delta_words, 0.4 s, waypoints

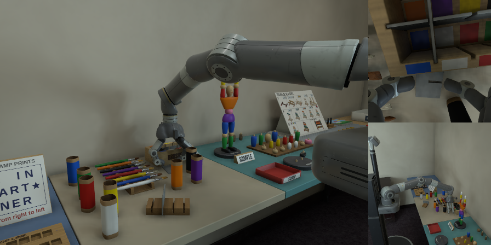R -56 379 1024, 0 100 -1, 91 0 42, 49, tips 0 -37 159, 30 120 161, 0 35 161, -30 125 157. Base. Camera 403, 0 20 98, 100 0 0

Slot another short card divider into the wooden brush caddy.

R right 1 down 20 near 1 ccw 1 open 1t500500500i500505496m500501500r500499500 B500500500
